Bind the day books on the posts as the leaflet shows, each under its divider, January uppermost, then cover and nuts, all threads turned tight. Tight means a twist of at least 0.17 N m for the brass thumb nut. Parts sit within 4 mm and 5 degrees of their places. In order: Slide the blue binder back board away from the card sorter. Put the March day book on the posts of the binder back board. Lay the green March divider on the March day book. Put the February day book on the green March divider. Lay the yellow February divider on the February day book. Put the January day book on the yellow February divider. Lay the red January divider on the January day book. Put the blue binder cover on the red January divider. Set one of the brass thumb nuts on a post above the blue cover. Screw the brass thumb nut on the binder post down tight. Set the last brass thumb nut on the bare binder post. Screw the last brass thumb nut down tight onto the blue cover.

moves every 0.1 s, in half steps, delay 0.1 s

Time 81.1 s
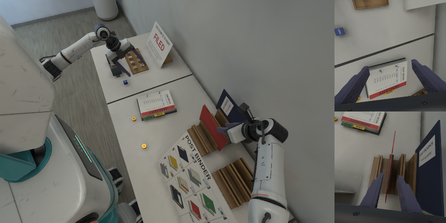C559 R561667331480586546591500541034e540597234 L458676429546589499583457535102e367636388

R491538521500500500494
R491544524
R492540522500500500487e497514523
R491538521
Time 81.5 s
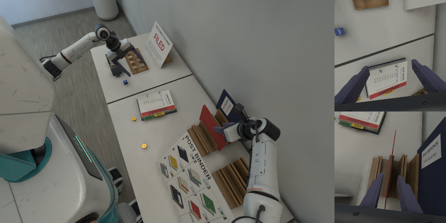C559 R560673334480586546591500541034e540601238 L458676429546589499583457535102e367636388

R493534518
R496522512
hold
hold
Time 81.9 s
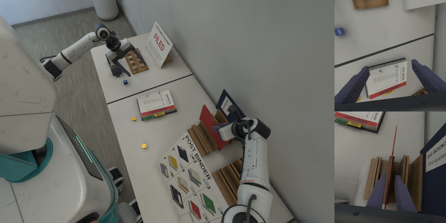C559 R558680338479587546591500541021e539604242 L458676429546589499583457535102e367637388

R500498500500500500479
R501500498
R500500500
hold
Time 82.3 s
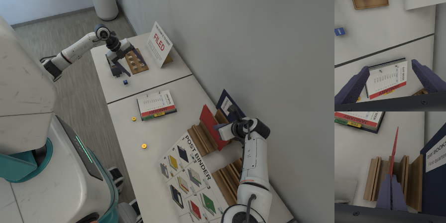C559 R559680338479586546591500541001e539604242 L458676429546589499583457535102e367637388

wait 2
R485500493
R470500486
R458500482
R460496483499500502500
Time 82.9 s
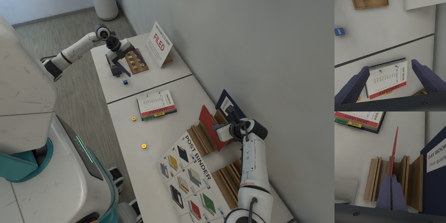C559 R556680337481586546592499540001e540602239 L458676429546589499583457535102e367637388

R472478487
R485456496
R486446514501504508500
R476446532503512515500
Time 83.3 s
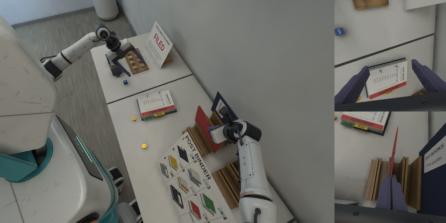C559 R550675334481587546592498540001e540598234 L458676429546589499583457535102e367637388

R463456552505518519500e494482523
R448466564508522525500
R437474568510524526500
R431476562513524526500
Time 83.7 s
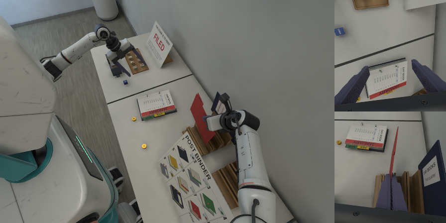C559 R542666345476582552595510528001e539595239 L458676429546589499583457535102e367637388

R426478559514524524500
R426482553514524524500
R427486549515522525500
R431490544515522525500
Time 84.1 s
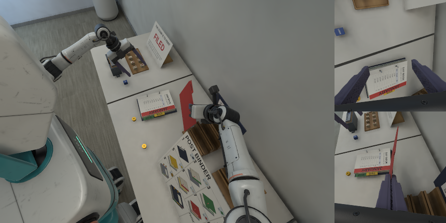C559 R526661357472572564596527512001e538595242 L458676429546589499583457535102e367637388

R434494539515522525500
R437496536515522525500
R438502535514522524500
R444506531514522524500
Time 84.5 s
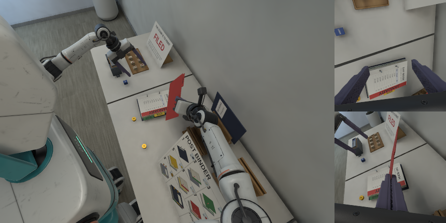C559 R511660366471558576590544500001e538595245 L458676429546589499583457535102e367637388

R446510528514522524500
R450512526514524524500
R457514524514524524500e486508543
R461518522514524524500e491528536
